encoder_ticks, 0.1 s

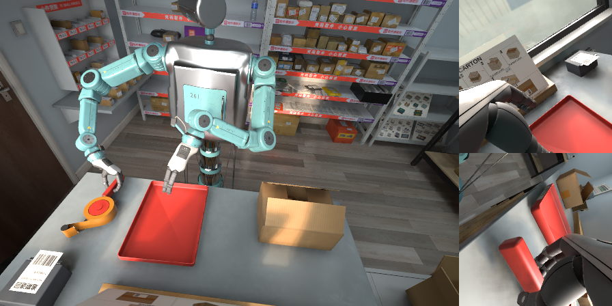R joints 48 63 -81 81 -52 33 64, 450 -334 31, 42 0 -91, 2 100 0, 30, tips 15 24 124, 21 70 125, 4 69 125. L joints 50 11 -48 103 21 -90 59, 505 -1 244, 3 -26 -96, -100 2 -4, 96, tips 15 9 124, 21 -102 125, 4 -103 126. Torso joints 459. Base. Camera 957 248 797, -75 -10 -66, -19 98 6
2599,2762,1128,2967,1451,2420,2771,30,15,24,124,21,70,125,4,69,125,2613,2174,1498,3224,2292,1024,2724,96,15,9,124,21,-102,125,4,-103,126,459,0,0,2048

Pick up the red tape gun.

2600,2762,1128,2967,1451,2420,2771,23,15,28,124,21,66,125,4,64,125,2613,2174,1498,3224,2292,1025,2724,96,15,9,124,21,-102,125,4,-102,126,459,0,0,2048
